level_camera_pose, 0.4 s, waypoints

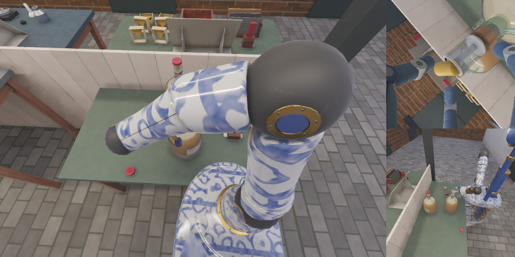R -50 456 343, 42 53 73, -88 43 20, 69, tips 0 -32 147, 57 33 148, -27 15 146. Base. Camera 1519, 0 87 50, 100 0 0
R487614336542553573412543520069t500500500i500500500m500500500 B500500500

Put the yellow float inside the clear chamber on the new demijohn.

R489616339542553573412543520071i504502500m499500500
